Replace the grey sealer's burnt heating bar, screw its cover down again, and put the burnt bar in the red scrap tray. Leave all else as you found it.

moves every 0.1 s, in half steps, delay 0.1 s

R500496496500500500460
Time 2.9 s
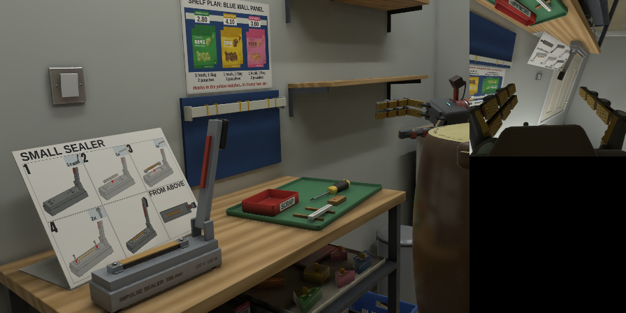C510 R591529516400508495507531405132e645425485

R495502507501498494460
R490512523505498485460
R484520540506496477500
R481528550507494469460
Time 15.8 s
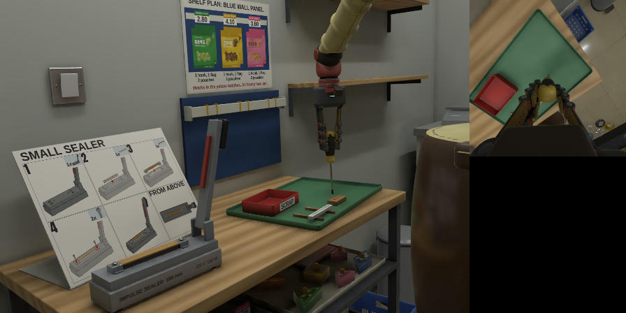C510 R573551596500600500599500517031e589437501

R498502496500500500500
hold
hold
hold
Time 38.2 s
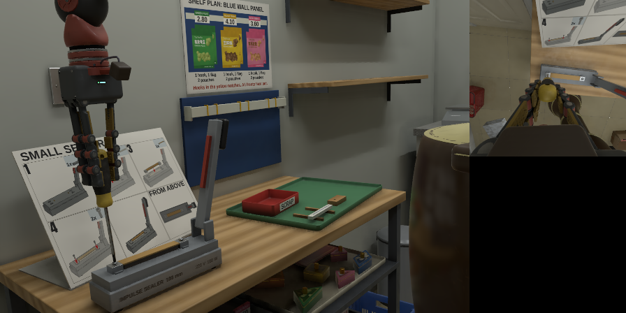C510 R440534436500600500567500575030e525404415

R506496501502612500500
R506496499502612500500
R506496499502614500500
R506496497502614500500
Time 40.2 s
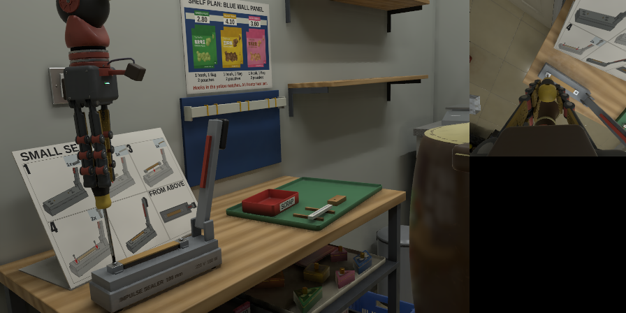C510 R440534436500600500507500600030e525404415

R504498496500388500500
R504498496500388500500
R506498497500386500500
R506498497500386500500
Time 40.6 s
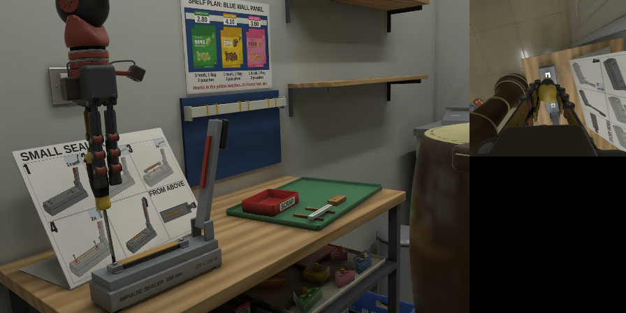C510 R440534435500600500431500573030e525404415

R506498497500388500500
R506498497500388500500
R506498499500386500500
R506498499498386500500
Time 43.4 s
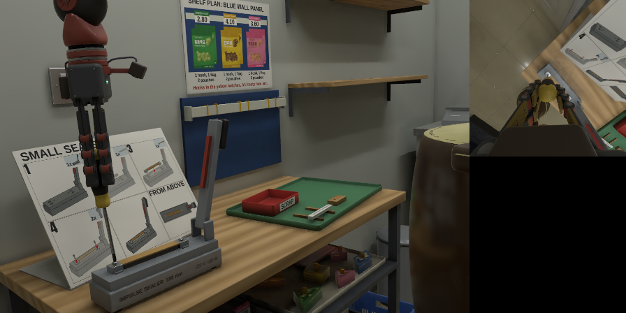C510 R440533435501600500499500600030e525404415

R504496502502614500500
R504496502502612500500
R506496501502612500500
R506494501502612500500
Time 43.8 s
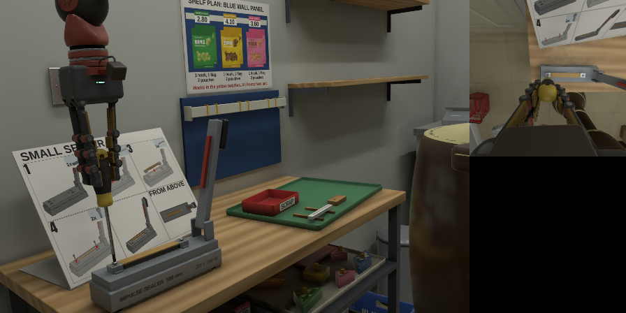C510 R440534436500600500574500568030e525404415

R506494501502612500500
R506494499502614500500
R506496499502614500500
R506496497502612500500
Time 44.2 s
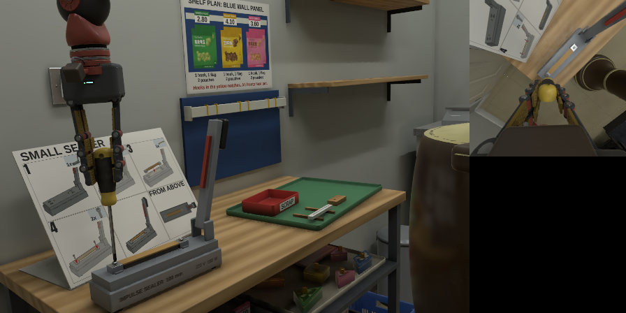C510 R441533436501600500600499491030e526404415

R506496497502604500500
R506500497500566500500
R504502498500518500500
R504502500500458500500
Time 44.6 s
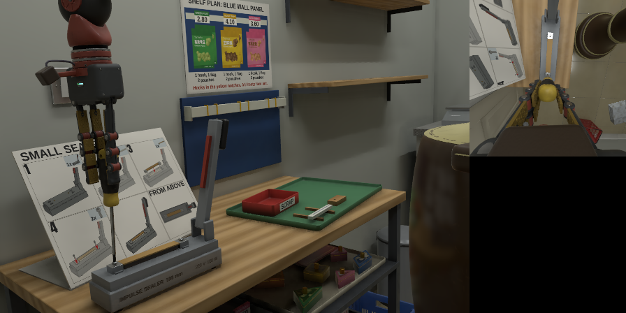C510 R441534436500600500577500436030e526404415

R502500500500412500500
R502500500498390500500
R500498500498386500500
R500498498498388500500
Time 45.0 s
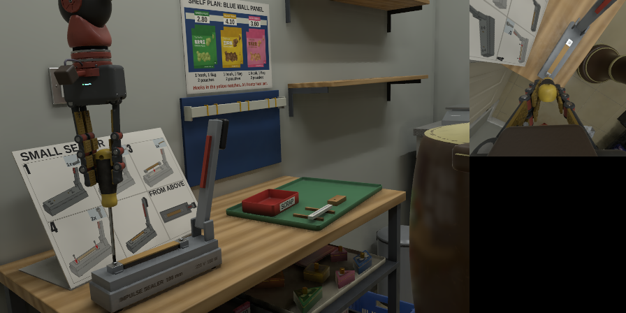C510 R441534436500600500600500494030e526404416

R502498498500388500500
R502498498500386500500
R502498498498386500500
R502498498498388498500
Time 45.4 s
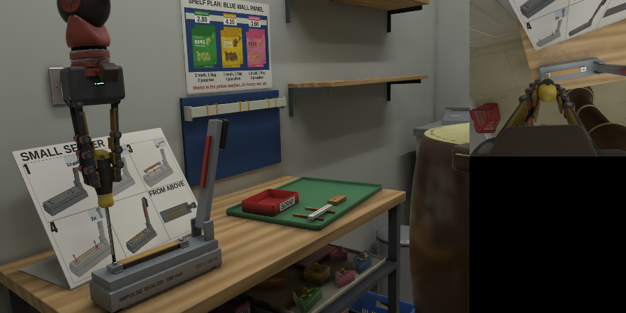C510 R440534436500600500572500570030e526405415

R502498496500388498500
R504498496500386500500
R504498496500386500500
R506498495498388500500
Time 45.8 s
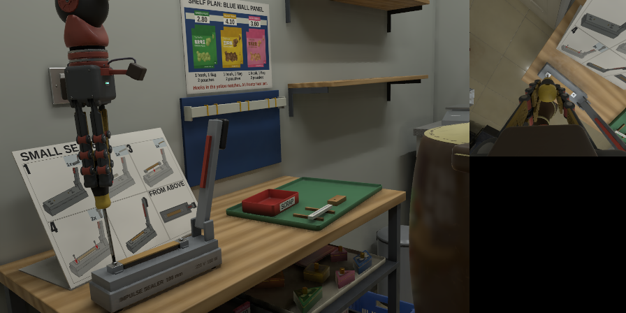C510 R440534435500600500497500600030e525405415

R504498496500388500500
R506498497500386500500
R506498497500386500500
R506498497500388500500
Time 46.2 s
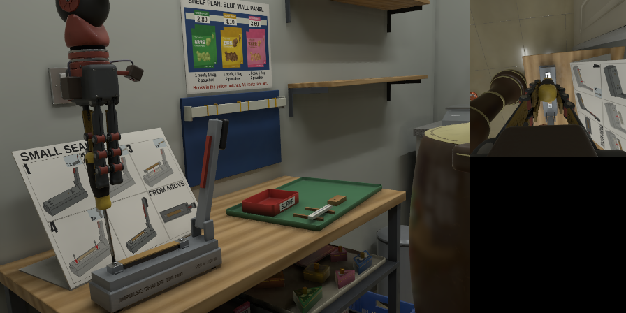C510 R440534435500600500424500565030e526405415

R506498497500388500500
R506498499500386500500
R506498499500386500500
R506498499500388500500
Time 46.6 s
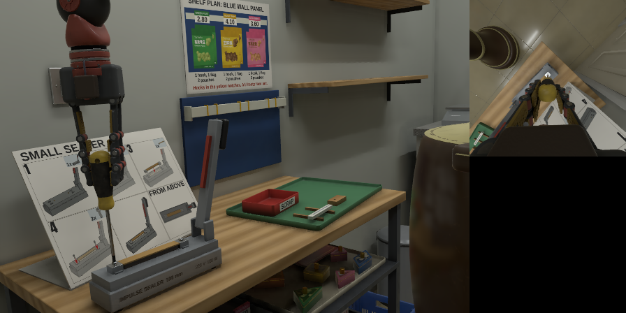C510 R441534435500600500401500487030e526404415

R506498499500388500500
R506498501500388500500
R506498501498394500500
R506500501500432500500
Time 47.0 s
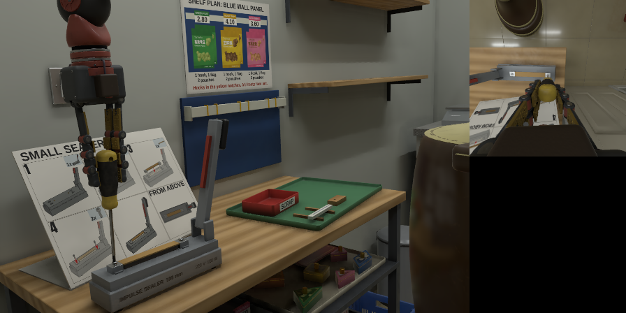C510 R441534435500600500442500418030e526404415

hold
hold
hold
R504496500
R504492498500508500500
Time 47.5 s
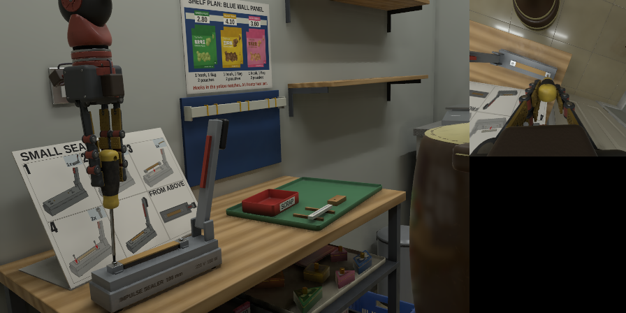C510 R441534435500600500460500408030e526404415

R504492498500546500500
R502492496502588500500
R502494496502610498500
R500494496502614498500
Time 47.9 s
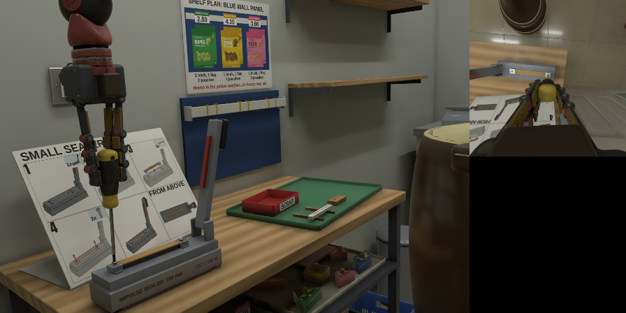C510 R441533435500600500432500426030e527404415

R500496498502612500500
R500496500502612500500
R500494500502612500500
R502494500502614500500
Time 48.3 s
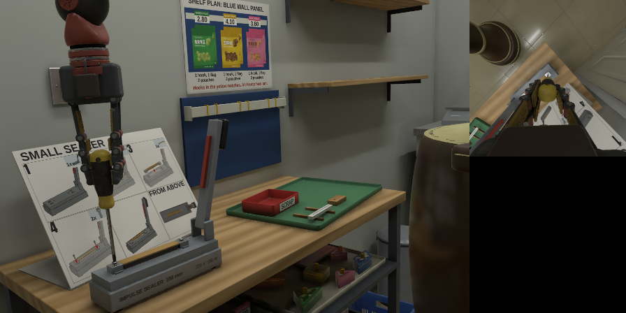C510 R441533435501600500400501501030e526404415

R502496500502614500500
R500496500502612500500
R500496502502612500500
R502496502502612500500
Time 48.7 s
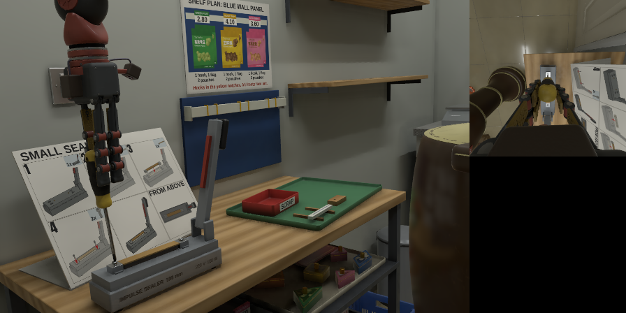C510 R440533435501600500433500574030e526405415

R502496502502612500500
R504496502502614500500
R504496502502614502500
R506496501502612502500
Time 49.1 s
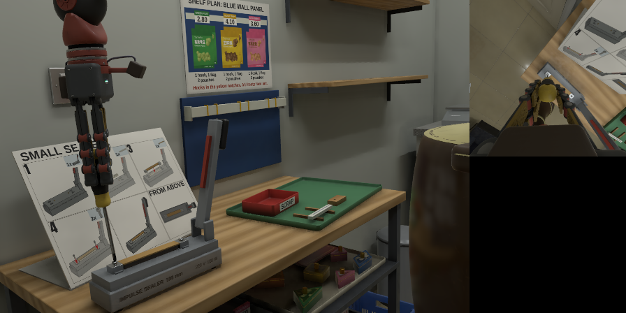C510 R440533435501600500510500599030e526405415

R506496501500612500500
R504496502500612500500
R504496502502612500500
R506496499502614500500
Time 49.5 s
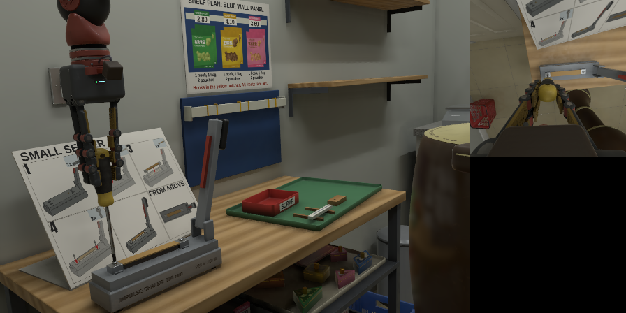C510 R440533436500600500580500560030e526405415

R508494497502614500500
R508494499502612500500
R506494499500612498500
R504496500500606500500
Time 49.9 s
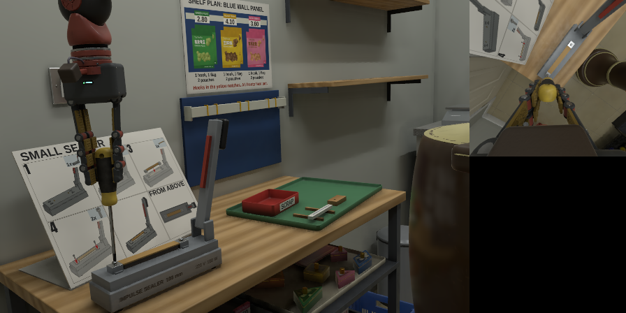C510 R441533436500600500598500481030e527404415

R504500498502566500500
R504502498502516500500
R504502498500458500500
R502500500498412500500
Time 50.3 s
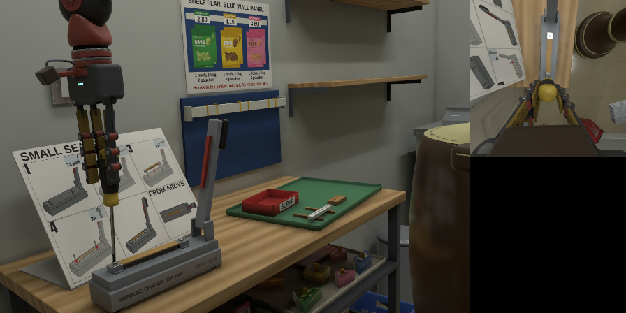C510 R441534436500600500578500437030e526404415

R500500500498390498500
R500500500498386498500
R502500498498388500500
R504498498498388502500
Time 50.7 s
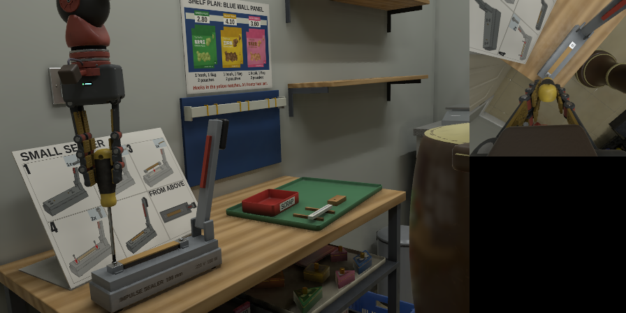C510 R440534436501600500600499504030e526405416

R504500498498386500500
R502500498498386500500
R502500496500388500500
R504498496500388500500
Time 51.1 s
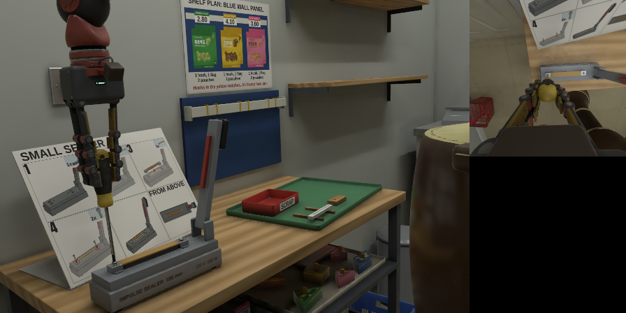C510 R440534436500600500564500577030e526405416

R504500496500386500500
R504500496498386500500
R504500496498388500500
R506500495500388500500
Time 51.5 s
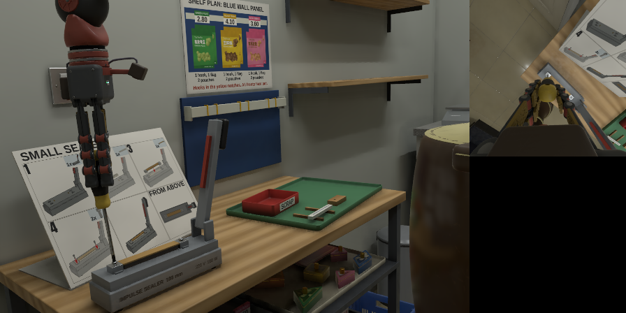C510 R440534435500600500486500599030e526405415

R506500495500388500500
R506500497500386500500
R506500497498386500500
R508500497498388500500
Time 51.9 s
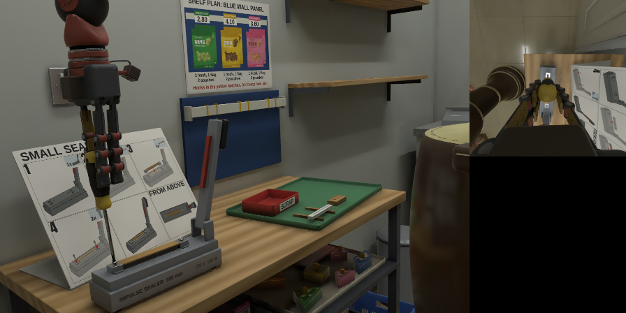C510 R440534435500600500418500557030e526405415

R508500497500388500500
R508500497500386500500
R508500499500386500500
R506500501498388500500
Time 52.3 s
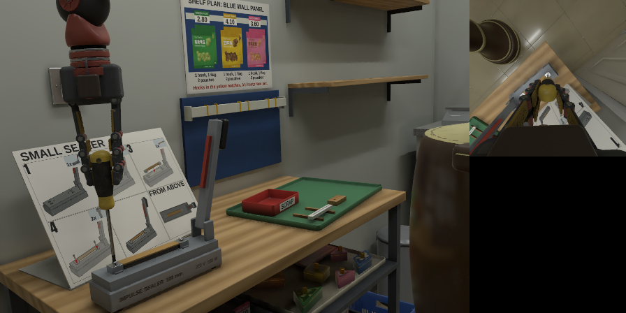C510 R441534435500600500403500477030e526405415

R506500501498388500500
R506500501500394500500
R506500499500432500500
hold
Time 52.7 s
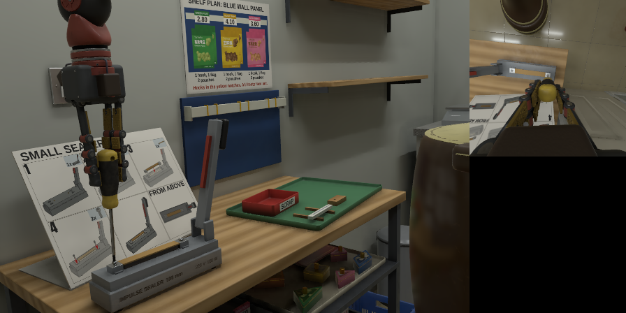C510 R441534435500600500450500413030e526405415

hold
hold
R504496500
R504492500500508500500
R504492498502546500500
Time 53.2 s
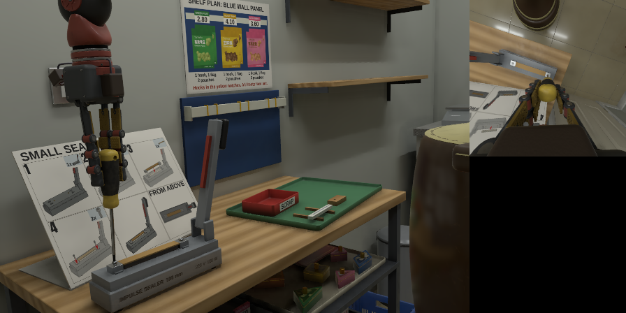C510 R441534435500600500460500408030e526404415

R504492496502588500500
R502492496502610500500
R500494498502614498500
R500496498502612498500
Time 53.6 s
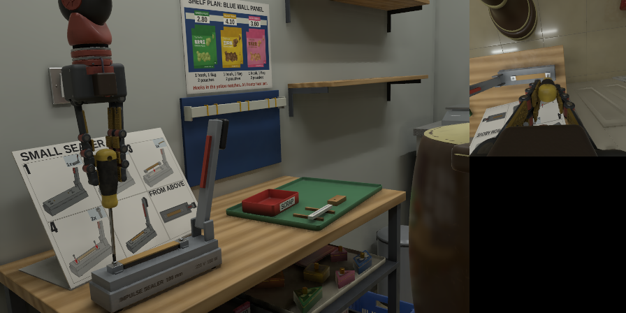C510 R442533435500600500418500442030e527404415

R500496498502612500500
R500496498502612500500
R500496500502612500500
R500496500502614500500
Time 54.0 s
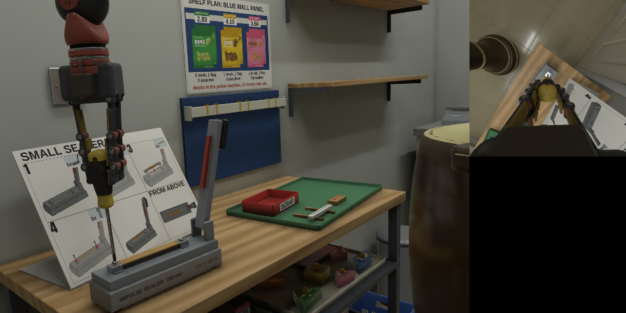C510 R441533435501600500402501521030e526405415

R502496502502614500500
R502496502502612500500
R502496502502612500500
R502496502502612500500
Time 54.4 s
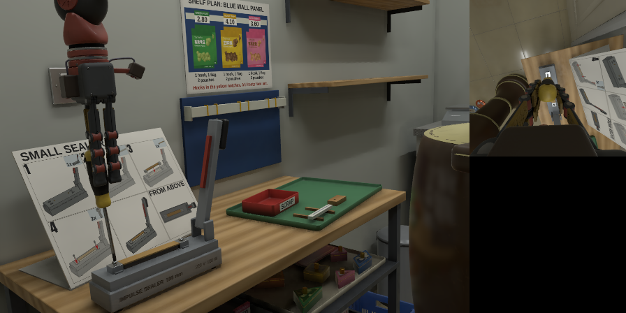C510 R440533435500600500450500587030e526405415

R504496502502612500500
R504496502502614500500
R504496502502614500500
R506496501500612500500
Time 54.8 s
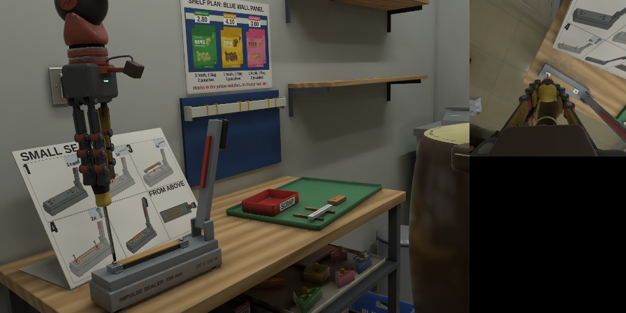C510 R440533436500600500531500595030e526405415

R506496501500612500500
R506494501502612500500
R506496501502614500500
R506496499502614500500
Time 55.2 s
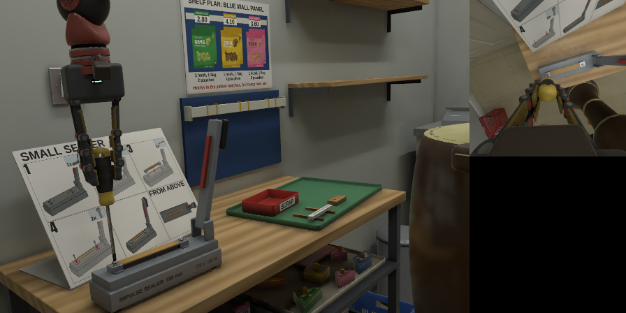C510 R441533436500600500591500542030e526405415

R506496497502612500500
R506494497502612500500
R506496497502606500500
R506498497500566500500
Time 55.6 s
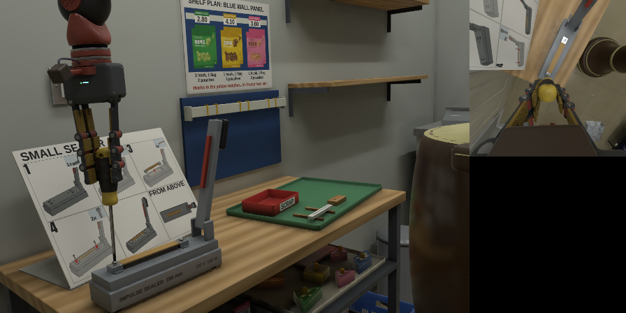C510 R441533436500600500592500461030e527404415

R504502500500516500500
R504502500500458500500
R502500500500412500500
R502498500498390500500
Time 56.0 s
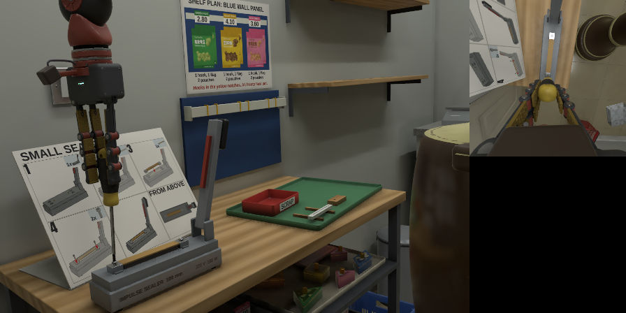C510 R441534436500600500584500446030e527405415

R500498500498388498500
R500498498498388500500
R502498498500388500500
R502498498498388500500
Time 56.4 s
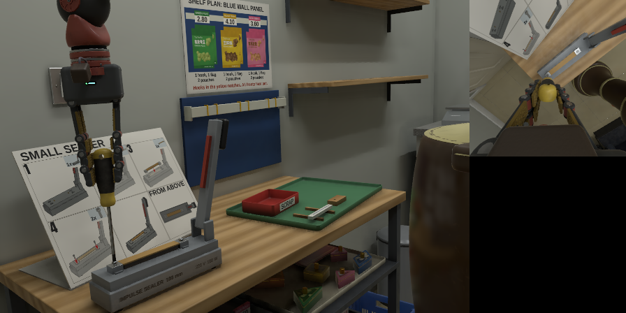C510 R440534436500600500597500525030e526405416

R502498498498386500500
R502498496498386500500
R504498496500388500500
R504498496500388500500
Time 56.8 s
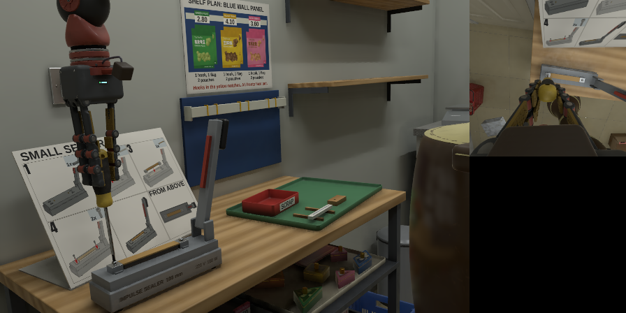C510 R440534436500600500547500588030e526405415

R504498496500386500500
R504498496500386498500
R504498496500388498500
R506498497500388500500
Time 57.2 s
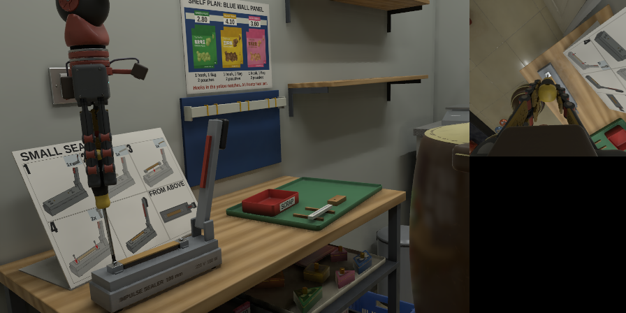C510 R440534435500600500466500594030e526405415

R508498497498386500500
R508498497500386500500
R506498497500388500500
R506498497500388500500
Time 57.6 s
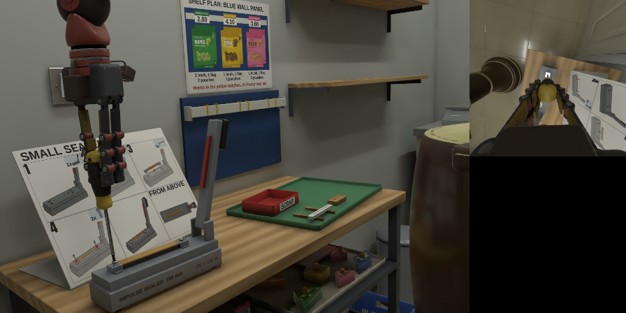C510 R441534435500600500408500538030e526405415

R506498499500388500500
R506498499500386500500
R506498501500386500500
R506498501500388500500
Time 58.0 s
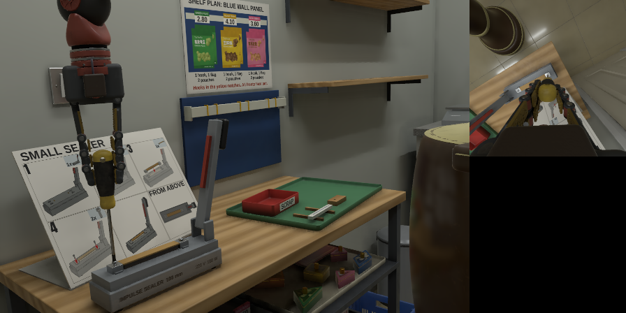C510 R441534435500600500409500458030e527405415

R506498501500396500500
R506498499500432500500
hold
hold
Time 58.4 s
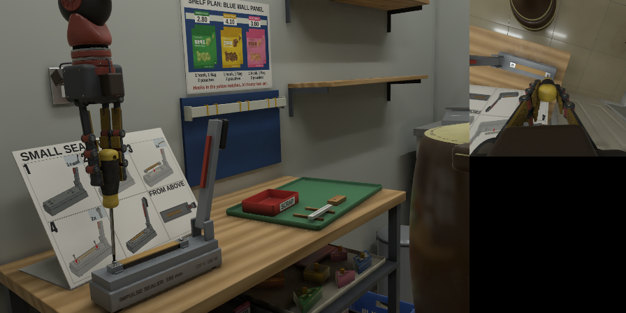C510 R441534435500600500458500409030e527404415

hold
R504496500
R504492500500508500500
R504492498500546500500
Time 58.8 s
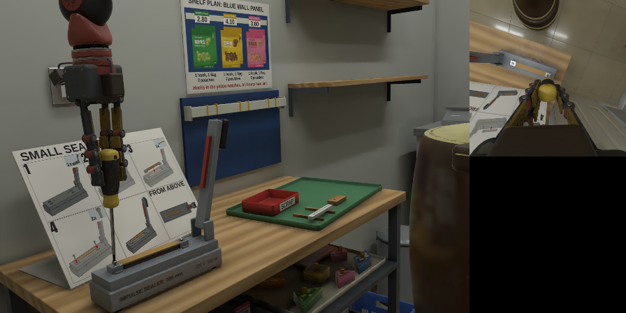C510 R442534435500600500459500409030e527404415

R502492496502588498500
R500494496502610498500
R500494496502612498500
R500496498502612500500
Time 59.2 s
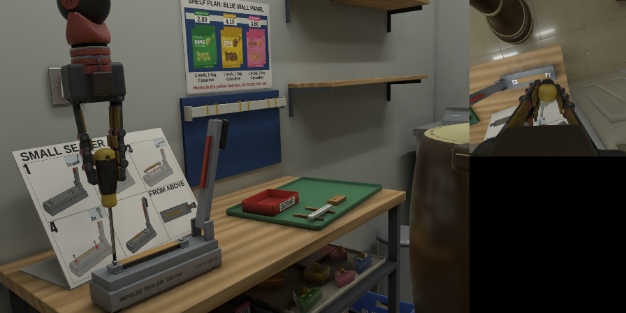C510 R441533435501600500413500451030e527404415

R500496500502612500500
R500496500502612500500
R502496500502612500500
R502496500502614500500
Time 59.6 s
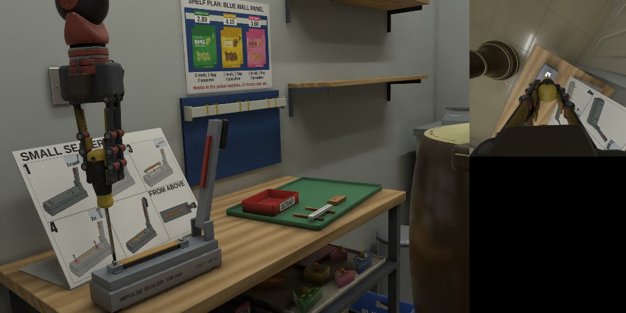C510 R441533435500600500405500531030e526405415

R502496500502614500500
R502496502502612500500
R502496502502612500500
R502496502502614498500
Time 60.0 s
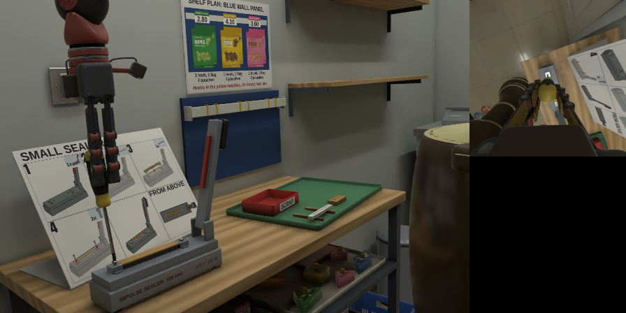C510 R440533435500600500459500591030e526405415

R502496502500614498500
R504496502502612500500
R506496501502612500500
R506496501502612500500
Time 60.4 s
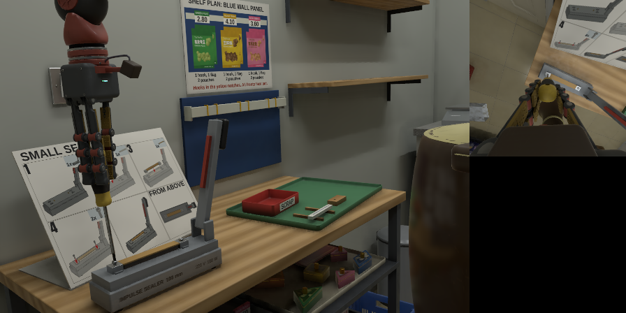C510 R440533436500600500540500592030e526405415

R506496501502612500500
R506496501502612498500
R506496499502614498500
R506496499502614500500
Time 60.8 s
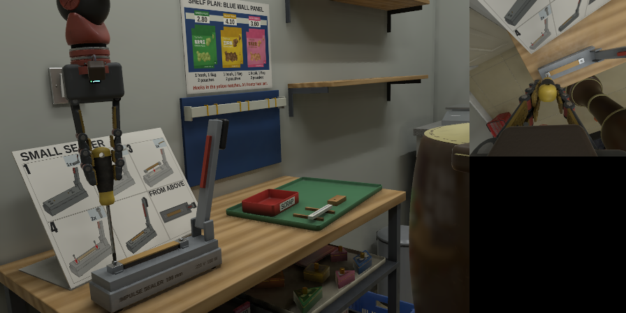C510 R441533436500600500595500532030e526405415

R508496499502612500500
R508494497502612500500
R506496497502606500500
R504500498500566498500
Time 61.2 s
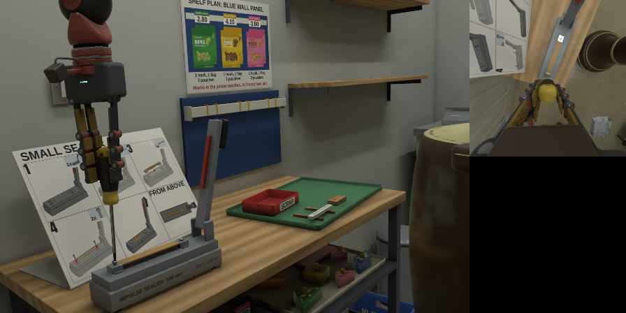C510 R441533436500600500588500452030e527404415

R504504500500516500500
R504502500500458500500
R502500500500412500500
R500500500500390498500
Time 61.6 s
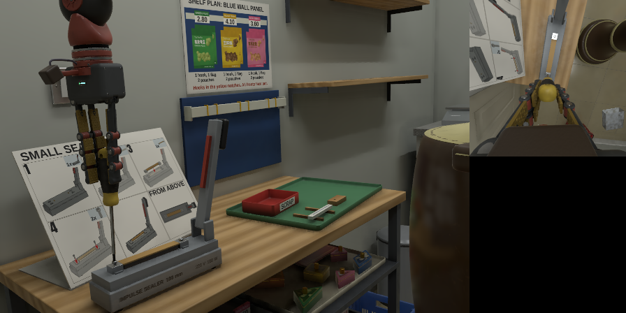C510 R441534436500600500589500454030e527405415

R500500500498386498500
R502500500498386500500
R504498498498386500500
R502498498498386500500
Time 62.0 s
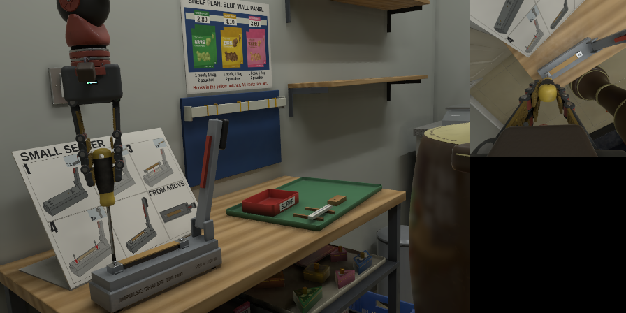C510 R440533436500600500594500534030e526405416

R502500496500386500500
R502500496500386498500
R504498496498386500500
R504498496498388500500
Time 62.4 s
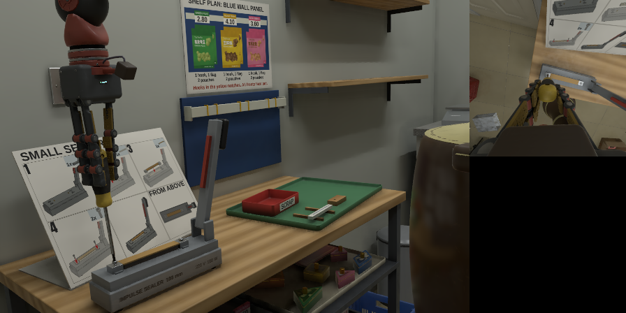C510 R440533436500600500537500593030e526405415

R504498496498388500500
R504498496500386498500
R506498495500386498500
R506498495498386500500
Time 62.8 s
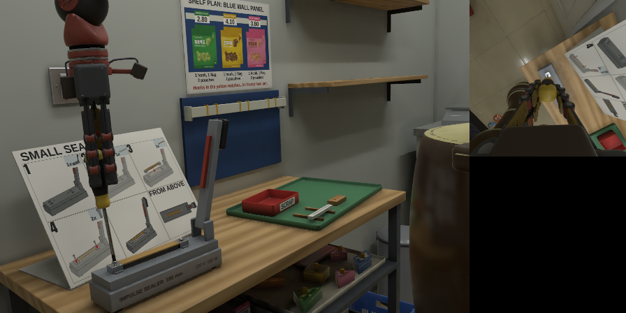C510 R440533435500600500457500590030e526405415

R508498497498386500500
R506498497498386500500
R506498497500386500500
R506498497500386498500
